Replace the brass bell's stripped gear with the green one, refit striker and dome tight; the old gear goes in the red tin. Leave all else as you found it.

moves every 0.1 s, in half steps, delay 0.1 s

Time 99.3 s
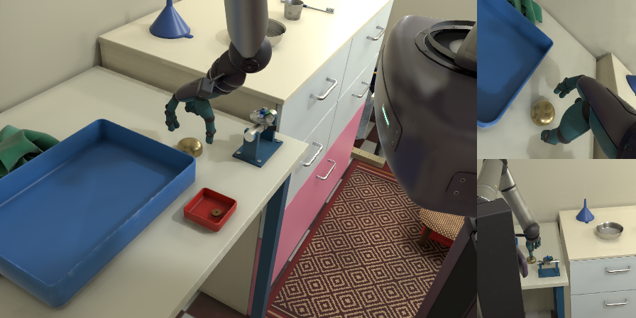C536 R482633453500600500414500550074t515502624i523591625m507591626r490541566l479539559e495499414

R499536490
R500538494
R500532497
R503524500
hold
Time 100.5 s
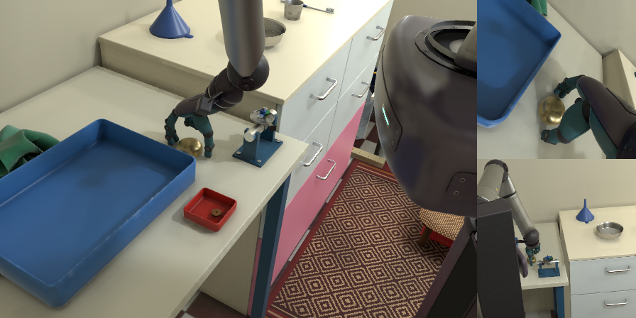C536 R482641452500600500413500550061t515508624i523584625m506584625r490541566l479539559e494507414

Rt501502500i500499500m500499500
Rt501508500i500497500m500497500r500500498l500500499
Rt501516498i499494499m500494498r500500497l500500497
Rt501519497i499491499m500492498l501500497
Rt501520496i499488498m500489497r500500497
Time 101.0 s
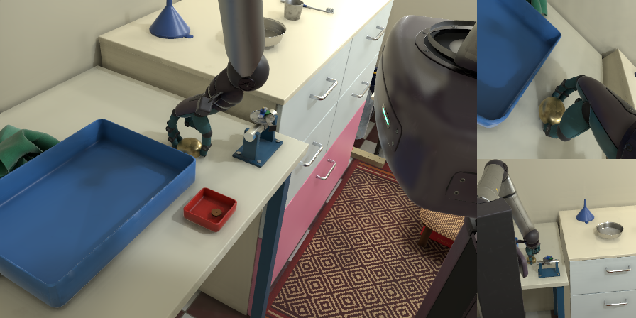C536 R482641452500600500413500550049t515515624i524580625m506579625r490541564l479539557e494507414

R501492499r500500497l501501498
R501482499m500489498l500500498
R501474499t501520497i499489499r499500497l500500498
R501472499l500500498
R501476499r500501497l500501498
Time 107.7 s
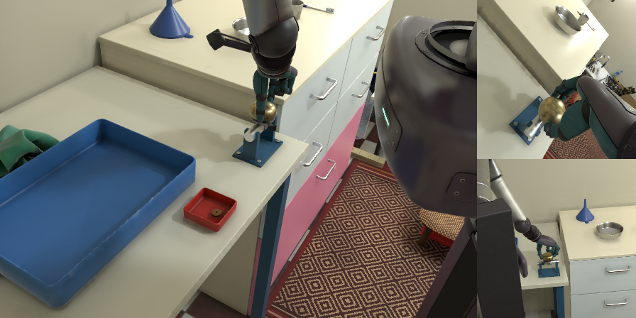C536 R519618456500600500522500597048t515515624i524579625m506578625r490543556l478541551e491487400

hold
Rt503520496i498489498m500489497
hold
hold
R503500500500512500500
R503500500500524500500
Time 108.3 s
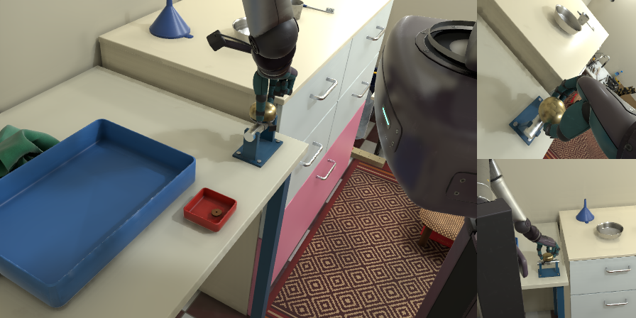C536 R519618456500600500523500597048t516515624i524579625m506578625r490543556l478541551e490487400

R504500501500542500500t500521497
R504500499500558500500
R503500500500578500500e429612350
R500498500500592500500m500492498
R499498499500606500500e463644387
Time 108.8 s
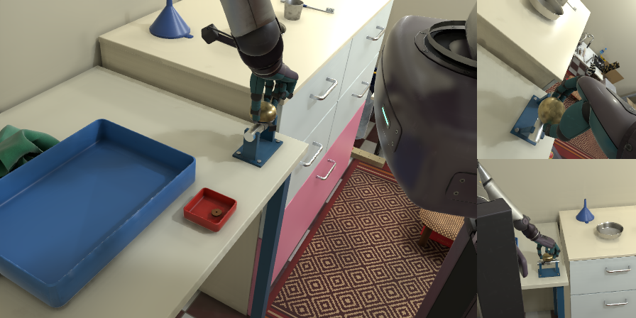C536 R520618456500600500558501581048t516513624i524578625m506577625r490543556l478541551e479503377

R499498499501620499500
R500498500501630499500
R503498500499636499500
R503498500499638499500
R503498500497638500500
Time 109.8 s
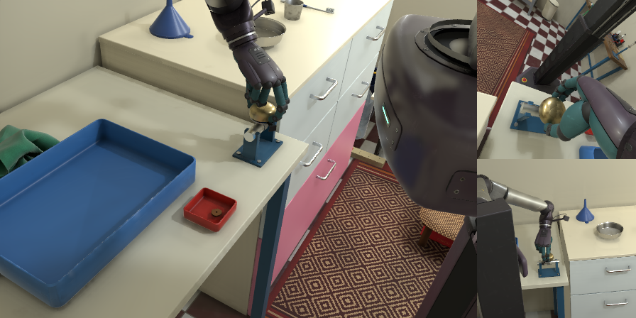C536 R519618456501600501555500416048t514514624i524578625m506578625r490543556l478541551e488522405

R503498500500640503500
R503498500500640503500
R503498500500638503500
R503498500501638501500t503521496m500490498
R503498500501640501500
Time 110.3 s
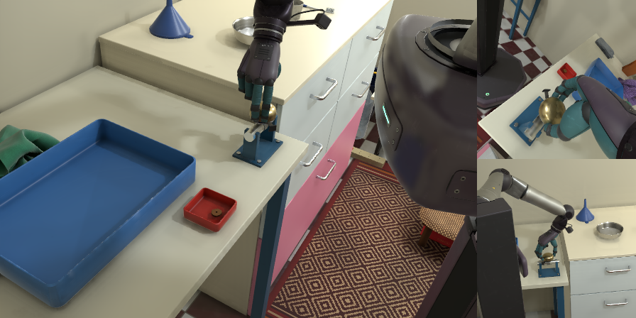C536 R519618456501600500448500415048t514514624i524578625m506578625r490543556l478541551e498514419

R503498500501640501500
R503498500501640501500
R503498500500638500500
R503498500500638500500e503444492
R503498500501636501500
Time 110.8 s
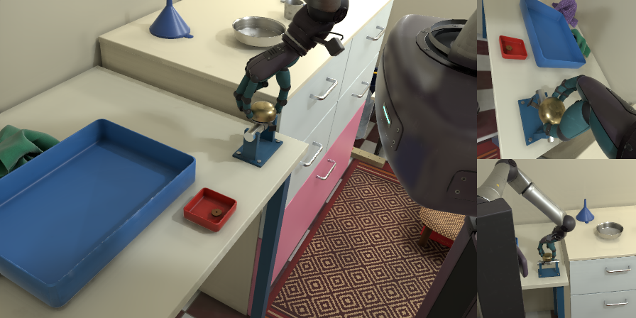C536 R519618456500600499400500502048t516514624i524578625m506578625r490543556l478541551e502502422

R503498497503636500500e486448469
R503498497501636499500
R501498499501638499500e463454441
R503498500501638499500e453464425
R503498500501638499500
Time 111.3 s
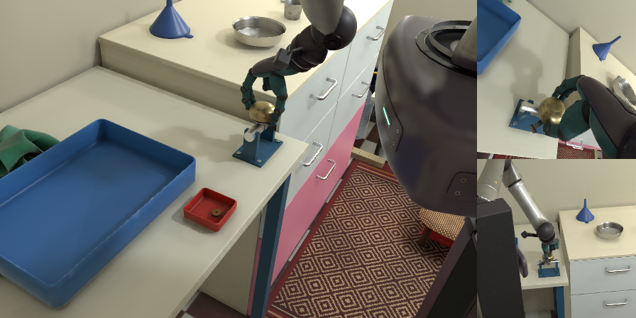C536 R519618456500600500441500580048t516514624i524578625m506577625r490543556l478541551e497492413

R503498500501638499500e437488393
R504496499500638500500
R504498499500638500500
R501498499500638500500t499522496i499491499m500492498e425582343
R499498499501638501500
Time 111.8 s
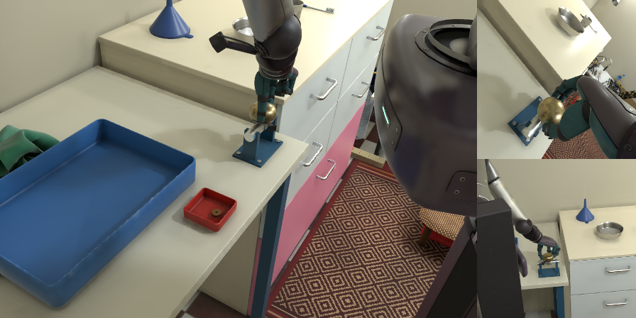C536 R520619456500600499548501588048t518513624i524577625m507576625r490543556l478541551e483495388

R497496500501636499500
R497496500501636499500
R499498501500636497500
R500498503499636499500
R501498501499636499500
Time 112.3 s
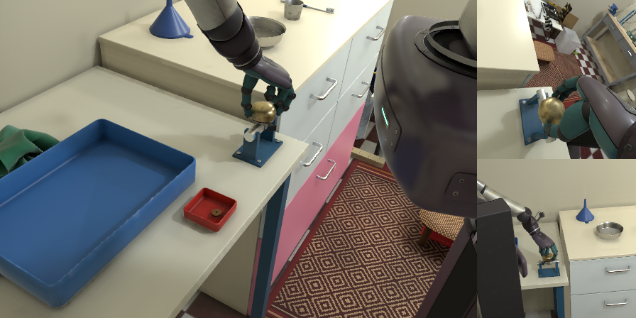C536 R519618455500600501600500505048t514514624i524578625m507577625r490543556l478541551e479514381

R501498501497638500500
R501498501499638501500
R503496503499626501500
R503496503499604501500
R503496503499574501500
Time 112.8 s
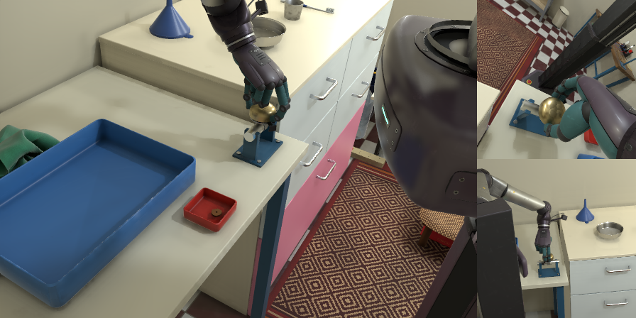C536 R519618455501600500561500421048t514514624i524578625m507578625r490543556l478541551e488516405

R501496501499542501500
hold
hold
Rt504521497i498490499
hold
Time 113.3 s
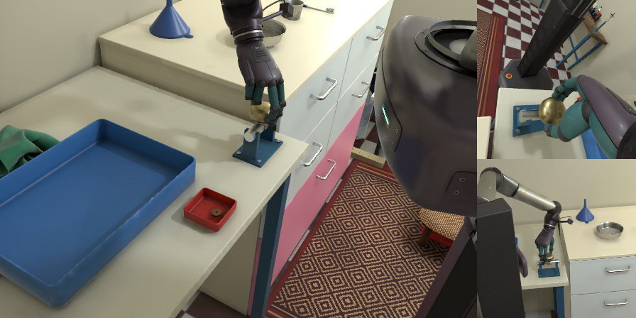C536 R519618456500600499546499411048t513514624i524578625m507578625r490543556l478541551e490515409

R503498500t503517497i499492499m500492498
Rt500506499i500496499m500497499
Rt499499500i500501500m500501500
Rt499497500i500503500m500503500e496514490
Rt500495500i500504500m500504500
R501500499t501493500i500507500m500507500r500498503l501498502
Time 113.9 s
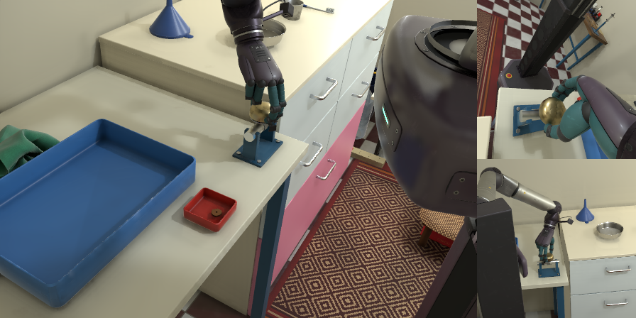C536 R519618456500600500546500411054t513512624i524581625m507581625r490543556l478541551e490517409

Rt501495500i500505500r500498506l500498505
Rt501498500m500503500r500499505l500499504
Rr500500503l500501504
R501496499r500500502l501500504
R501494499500498500500r500500502l501499504
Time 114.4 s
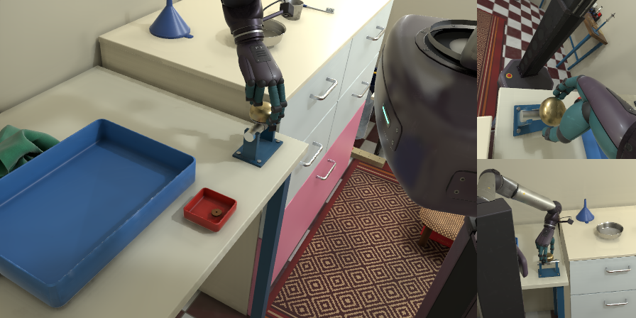C536 R519618456500600500546500411064t515507624i524587625m507586625r490541562l478540557e490517408

R501492499500480500500r500500502
R501496499500456500500r500500502
R501498499500422500500r500500502
R503498497500394500500r500500502e454504407
R501498499501376499500
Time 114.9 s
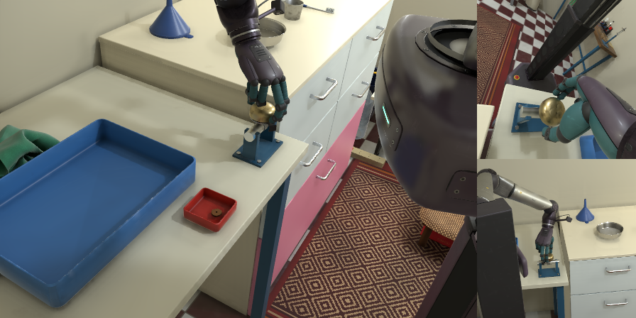C536 R519618456500600500576500435064t515507624i524587625m507586625r490540565l479539560e485517400

R500498497501368499500
R500498497501364499500
R501498499500364500500
R501498499500364500500
R501496499501364499500
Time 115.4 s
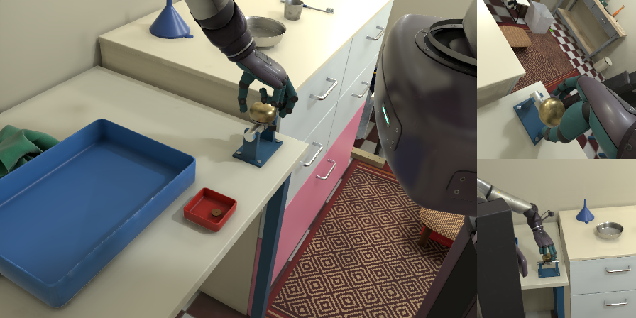C536 R519618456499600499598501518064t515507624i524587625m507586625r490540566l479539560e478512378

R503498497501366499500
R506498497501368499500
R506498500501368499500
R501496501503368500500e587402665
R496496501503366503500
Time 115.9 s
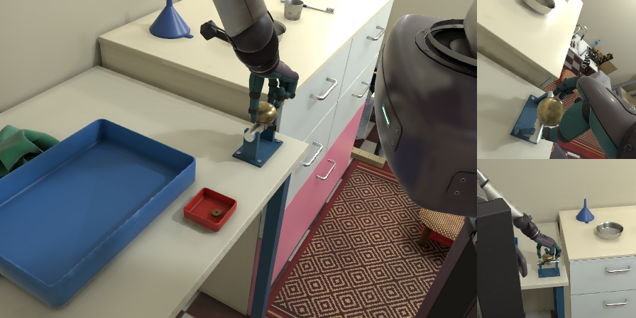C536 R520618456502600499539500592064t515507624i524587625m507586625r490540566l479539560e486491394

R493498496500364506500e591470641
R493498493497364506500
R496498493497364506500
R500500494499364504500e565520585
R504500496499366504500
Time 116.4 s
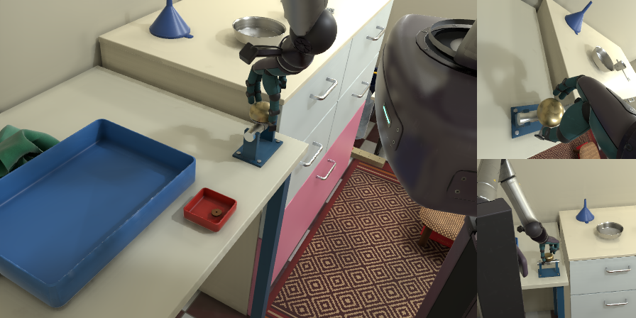C536 R519618456501600501443500582064t515507624i524587625m507586625r490540566l479539560e503488419

R506500494497366503500
R507498496496366501500e523542537
R507498496497364500500e504552521
R506500497497364500500e496554513
R506500497497364500500
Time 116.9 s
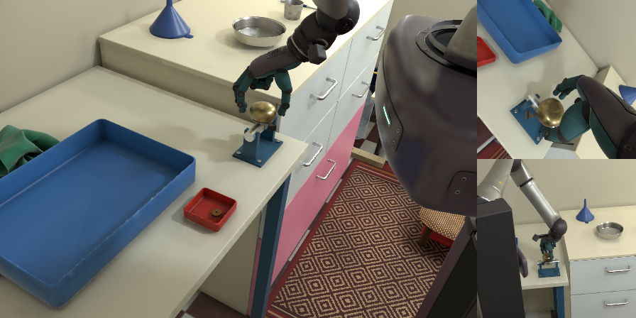C536 R519618456500600501400500496064t515507624i524587625m507586625r490540566l479539560e507497425

R506498500497366500500
R506498500499366499500
R506498500500366500500
R503500497500366500500
R501498499499366499500
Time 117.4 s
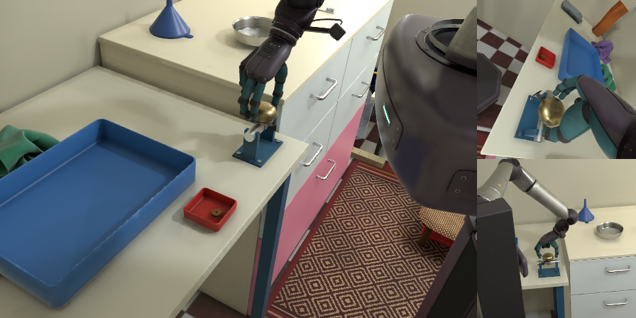C536 R519618456500600500450500414064t515507624i524587625m507586625r490540566l479539560e502507423

R501498499499366499500
R501498499499366499500
R501498499500366500500
R500500500500366500500
R500498500501364499500
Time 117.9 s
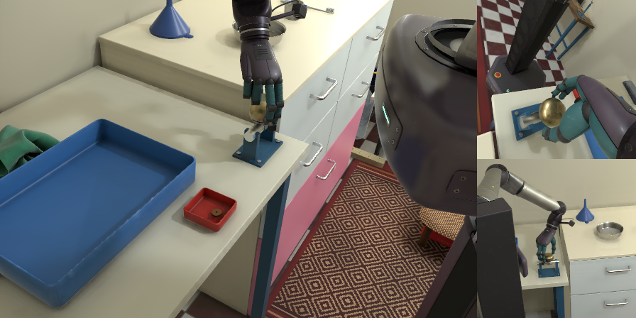C536 R519618456499600500546500411064t515507624i524587625m507586625r490540566l479539560e490513409

R501498499501364499500
R500498497501364499500
R500498497501366499500
R500498497501366499500e463492376
R501498499501366499500
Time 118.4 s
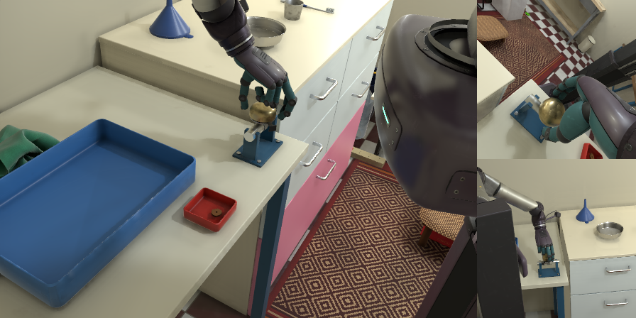C536 R519618456500600499600500491064t515507624i524587625m507586625r490540566l479539560e480511385

R501498499503366500500e486468421
R503498500501366501500e498444467
R504498499503382500500
R506496500503406500500
R504496499503442500500
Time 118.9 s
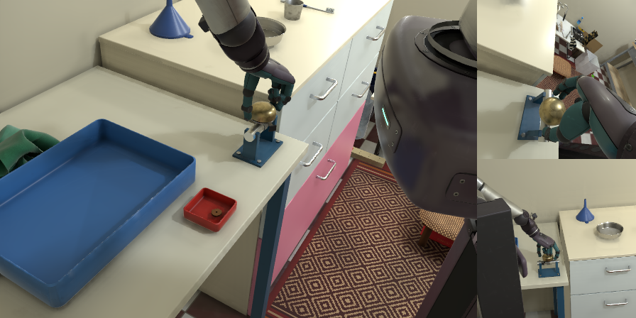C536 R519618456500600499565501576064t515507624i524587625m507586625r490540566l479539560e480500380

R501496499503472500500
R501498499503490500500
R501498499
hold
hold
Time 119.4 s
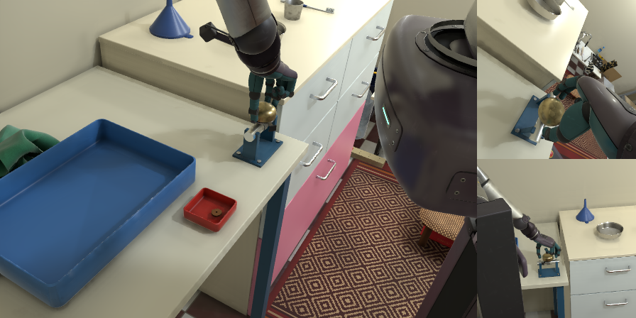C536 R519618456501600500549500587064t515507624i524587625m507586625r490540566l479539560e482496384

R503502500t500510500i500490500m500490500
R503506500t501504500i500498500m500498500
Rt501510500i499495500m500496500r500500498l500500498
Rt500499500i500495500m500495500r500499500l500501500
R500500500500504500500i500495500m500495500r500500501l500500501
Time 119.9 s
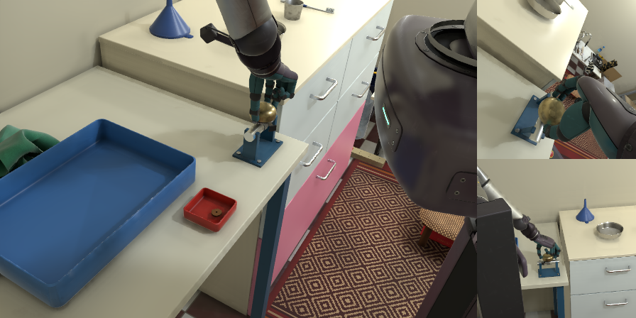C536 R519618456500600500550500587053t515513624i524581625m507582625r490540565l479539559e482496385

R501500501500510500500i500499500m500499500l500500501
R501502499500528500500t501510499i499498499m500498499r500500499l500500499
R501500499500550500500t501517498i499493499m499494498r500500497l501500497
R501500499500580500500t502522497i499491499m499491498
R500498500500606500500i499490499r500500497l501501497
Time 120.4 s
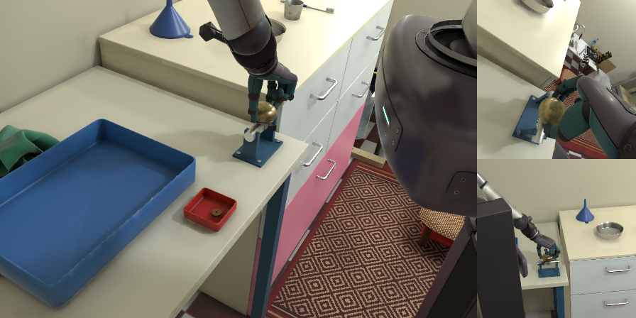C536 R519619456500600500566500575049t515514624i524578625m506578625r490540564l479539558e478506375

R500498500500622500500t502521497i499489499m500490498r500500497
R500498500500630500500l501500498
R503498500500634500500r500500497l500500498
R503498500500636500500l500500498
R503498500500636500500
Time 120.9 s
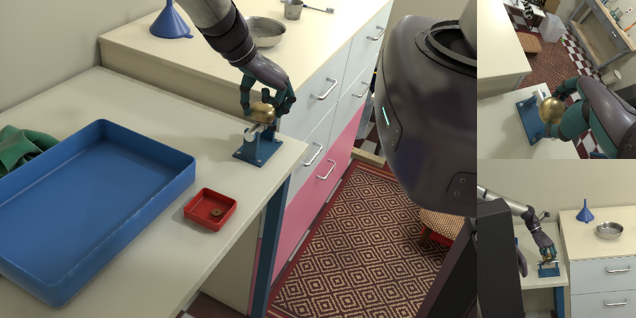C536 R519619456500600501599500484048t514514624i524578625m506578625r490540560l479540554e479521382

R501498501499634501500r500501498l500501498
R504498501499634501500
R504498501499636501500
R504498501499636501500r500501498l500501499
R503498500499636501500
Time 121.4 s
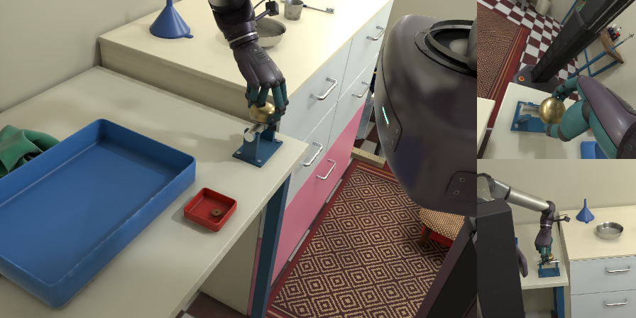C536 R519619455501600501540500408048t514514624i524578625m506578625r490541557l478541552e489520407

R503498500500636503500
R503498500500636503500t504521497r499502499
R503498500500636503500
R504498501500636503500
R504498501501636501500
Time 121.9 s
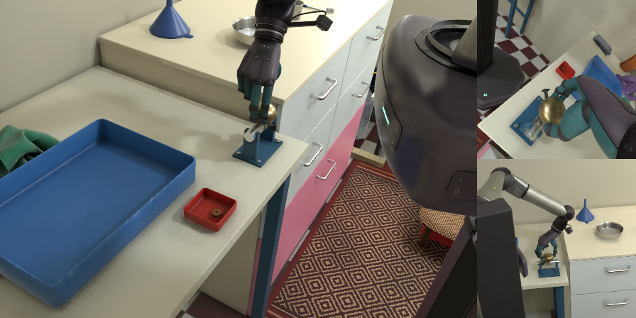C536 R519619456500600500454500411048t514514624i524578626m506578625r490543556l478542551e499513420

R503498500501636501500
R504498499500636500500
R504498499500636500500
R504498499500636500500
R504498499500636500500e496446482
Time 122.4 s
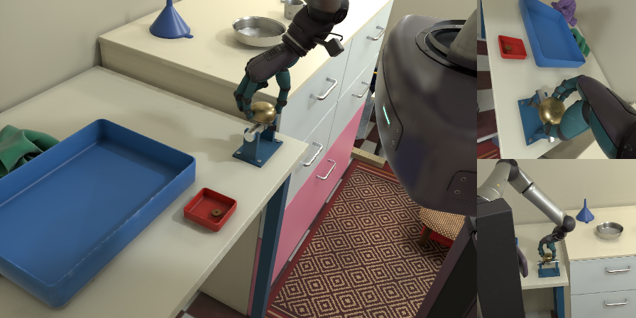C536 R519619456500600499400500492048t515514624i524578626m506578625r490543556l478542551e503501423

R503498497501634499500
R503498497501634499500
R503498497501634499500t501521496i498489498e463458444
R503498497501634499500
R503498500501634499500
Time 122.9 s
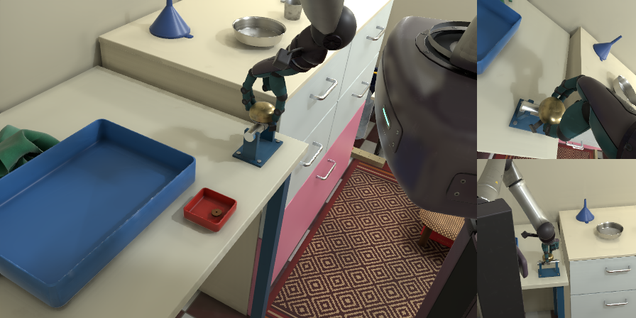C536 R519619456500600500440500580048t516514624i524577625m506577625r490543556l478542551e498491414

R504498499501634499500
R504498499501634499500
R504498499501634499500
R503498497500634500500t499523496m500493498
R500498497501634501500e430614343
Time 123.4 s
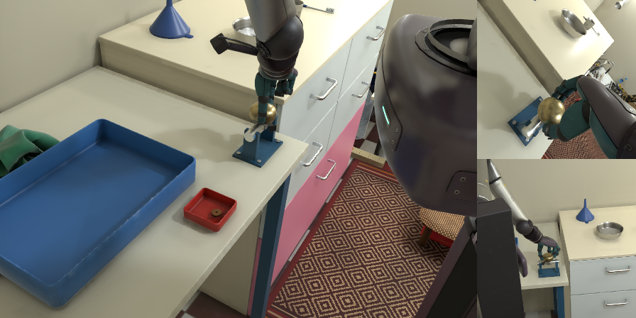C536 R520619456501600500534500594048t517512624i524577625m506576625r490543556l478542551e483494389

R496498499501634501500
R497498500501634499500
R499498499500634497500
R500498500500634497500
R501498501499634499500
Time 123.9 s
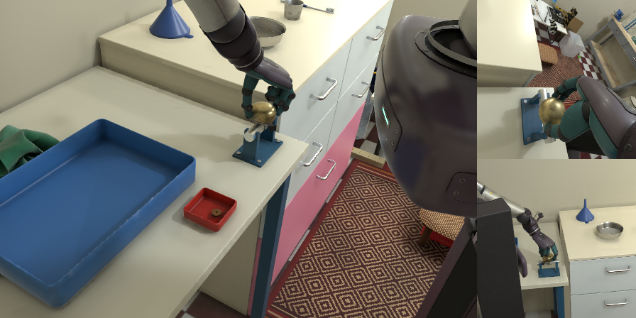C536 R519619456499600501598501522048t514514624i524577625m506577625r490543556l478542551e478515379

R501498501499634499500
R501498501497634500500
R501498501497632500500
R501496501499614501500
R501496501499590501500e541498578
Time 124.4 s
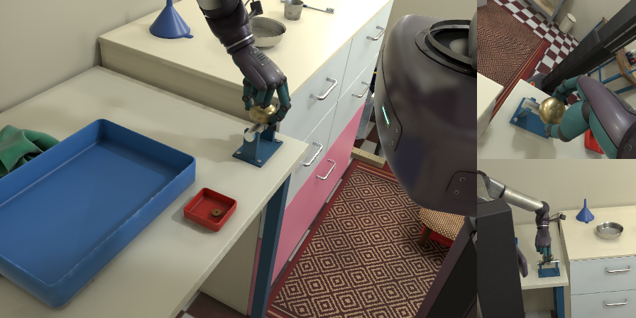C536 R519619456501600500566500425048t513514624i524578625m506578625r490543556l478542551e487518403

R501496501499556501500t503521496m501491498
hold
hold
R503498500
Rt504520497i498488498m500490498
